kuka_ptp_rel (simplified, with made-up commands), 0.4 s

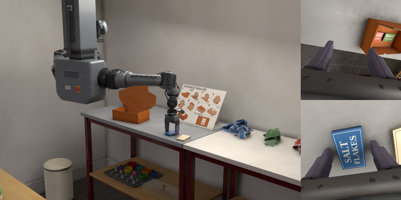R joints 104 76 -126 108 -67 -4 -49, 380 -456 18, 0 0 -100, -19 -98 0, 81. L joints 112 52 -111 92 -72 28 -45, 532 276 209, 1 -34 -94, 3 -94 34, 72. Torso joints 739. Base. Camera -1683 -1735 790, 80 56 -22, 58 -82 0

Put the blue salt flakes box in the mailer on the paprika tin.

R: PTP_REL {A1 -0.40, A2 -0.29, A3 -0.13, A4 -0.30, A5 0.51, A6 -0.07, A7 -0.05}
R: GRIP(40.7)
